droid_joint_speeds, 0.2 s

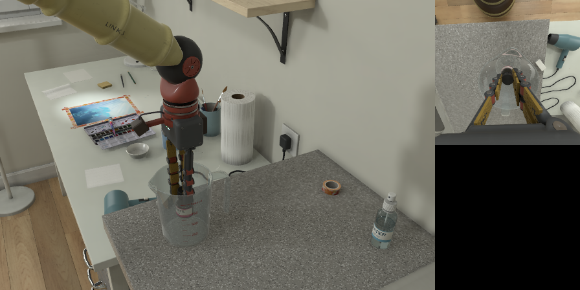R joints -10 37 25 65 0 52 10, 729 129 117, -1 0 -100, 0 100 0, 25. Torso joints 355. Camera 462 -545 667, 39 76 -52, 89 -46 0

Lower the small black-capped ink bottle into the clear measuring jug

[0.00, 0.13, 0.06, -0.03, 0.00, -0.16, 0.00, 1.00, 0.000]
